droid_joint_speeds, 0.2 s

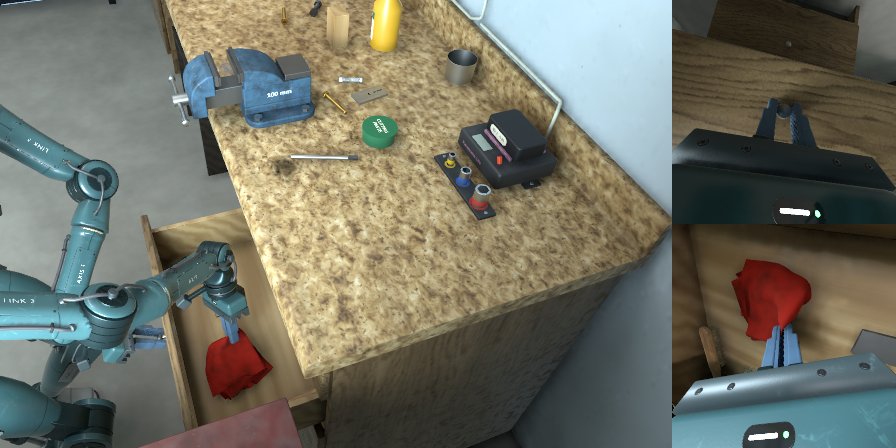R joints 61 -3 -102 43 60 -79 27, 503 -74 56, 5 -37 -93, -50 79 -34, 4. L joints 48 -6 -122 83 3 -95 127, 347 -53 66, 78 10 -62, -13 99 0, 20. Torso joints 310. Base. Camera 529 -740 1180, 19 63 -75, 97 -23 5

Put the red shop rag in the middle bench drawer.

[-0.19, -0.51, -0.01, -0.84, -0.03, 0.16, -0.27, 0.97, 0.00, 0.00, 0.00, 0.00, 0.00, 0.00, 0.00, 1.00, 0.000, 0.000, 0.000, 0.00]
